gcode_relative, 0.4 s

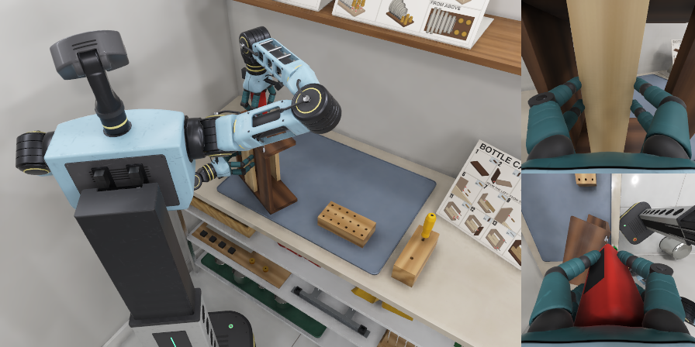R 272 -346 476, -1 3 -100, -76 65 3, 20, tips 20 -17 128, 19 19 130, -19 16 129, -19 -15 129. L 388 -279 189, 47 -88 0, -88 -47 0, 62, tips 18 38 130, 19 -40 131, -19 -40 131, -19 38 131. Base. Camera -820 -357 1291, 71 2 -71, -5 -100 -8

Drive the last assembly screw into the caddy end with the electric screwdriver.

T1 G91 G1 X0.3 Y0.1 Z-1.2 A0.0 B0.0 C0.0 S4.6
T2 G91 G1 X0.0 Y-0.3 Z-0.1 A0.0 B0.0 C0.0 S47.9
